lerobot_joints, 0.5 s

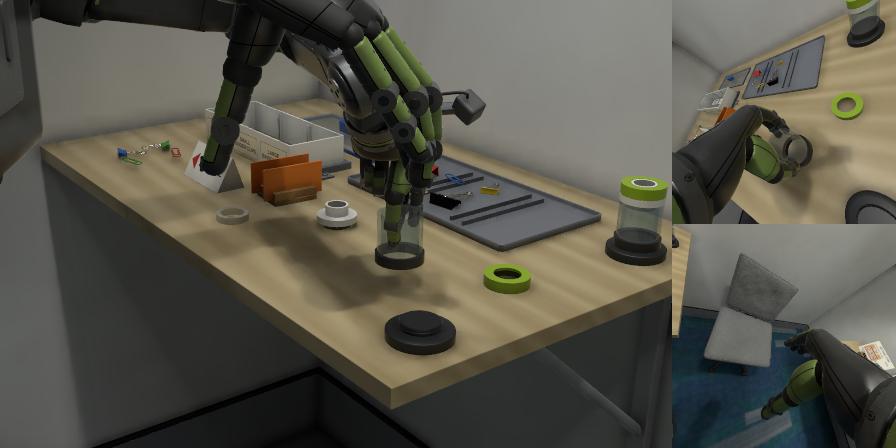R joints 85 72 -49 128 -99 98 -129, 398 -291 316, 0 0 -100, 100 0 0, 96, tips 15 -12 123, 21 106 124, 4 106 125, -13 107 122, -28 104 102. L joints 76 33 -89 101 54 -115 138, 480 206 77, 0 0 -100, -28 -96 0, 48, tips 15 -16 124, 24 -79 126, 6 -79 125, -10 -40 57, -21 -40 52. Torso joints 403. Base. Camera 416 -818 481, -1 93 -37, 100 1 0
{"right_j1.pos": 84.6, "right_j2.pos": 72.1, "right_j3.pos": -48.8, "right_j4.pos": 127.8, "right_j5.pos": -99.5, "right_j6.pos": 97.5, "right_j7.pos": -129.5, "right_grip.pos": 100, "right_thumb_x.pos": 14.9, "right_thumb_y.pos": -12.0, "right_thumb_z.pos": 123.1, "right_index_x.pos": 21.1, "right_index_y.pos": 105.6, "right_index_z.pos": 124.2, "right_middle_x.pos": 3.9, "right_middle_y.pos": 106.3, "right_middle_z.pos": 125.3, "right_ring_x.pos": -12.5, "right_ring_y.pos": 106.7, "right_ring_z.pos": 121.6, "right_little_x.pos": -28.1, "right_little_y.pos": 104.4, "right_little_z.pos": 102.2, "left_j1.pos": 76.4, "left_j2.pos": 33.0, "left_j3.pos": -88.6, "left_j4.pos": 101.2, "left_j5.pos": 53.6, "left_j6.pos": -114.9, "left_j7.pos": 137.6, "left_grip.pos": 50, "left_thumb_x.pos": 15.5, "left_thumb_y.pos": -16.3, "left_thumb_z.pos": 124.4, "left_index_x.pos": 23.7, "left_index_y.pos": -79.1, "left_index_z.pos": 125.6, "left_middle_x.pos": 5.8, "left_middle_y.pos": -78.9, "left_middle_z.pos": 125.3, "left_ring_x.pos": -9.7, "left_ring_y.pos": -40.5, "left_ring_z.pos": 57.3, "left_little_x.pos": -21.3, "left_little_y.pos": -40.2, "left_little_z.pos": 52.1, "t1.pos": 402.9, "forward.pos": 0.0, "left.pos": 0.0, "turn_left.pos": 0.0}

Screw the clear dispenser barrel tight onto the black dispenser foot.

{"right_j1.pos": 84.5, "right_j2.pos": 72.2, "right_j3.pos": -48.7, "right_j4.pos": 128.0, "right_j5.pos": -99.4, "right_j6.pos": 97.5, "right_j7.pos": -129.3, "right_grip.pos": 100, "right_thumb_x.pos": 14.9, "right_thumb_y.pos": -12.0, "right_thumb_z.pos": 123.1, "right_index_x.pos": 21.1, "right_index_y.pos": 105.6, "right_index_z.pos": 124.3, "right_middle_x.pos": 3.9, "right_middle_y.pos": 106.3, "right_middle_z.pos": 125.3, "right_ring_x.pos": -12.6, "right_ring_y.pos": 106.7, "right_ring_z.pos": 121.6, "right_little_x.pos": -28.2, "right_little_y.pos": 104.3, "right_little_z.pos": 102.2, "left_j1.pos": 86.6, "left_j2.pos": 7.0, "left_j3.pos": -100.5, "left_j4.pos": 69.5, "left_j5.pos": 84.2, "left_j6.pos": -115.1, "left_j7.pos": 169.3, "left_grip.pos": 34, "left_thumb_x.pos": 16.5, "left_thumb_y.pos": -32.7, "left_thumb_z.pos": 121.9, "left_index_x.pos": 22.6, "left_index_y.pos": -71.1, "left_index_z.pos": 124.7, "left_middle_x.pos": 5.7, "left_middle_y.pos": -71.3, "left_middle_z.pos": 123.8, "left_ring_x.pos": -10.2, "left_ring_y.pos": -42.4, "left_ring_z.pos": 55.9, "left_little_x.pos": -21.4, "left_little_y.pos": -41.3, "left_little_z.pos": 51.0, "t1.pos": 403.6, "forward.pos": -0.2, "left.pos": 0.2, "turn_left.pos": 0.0}
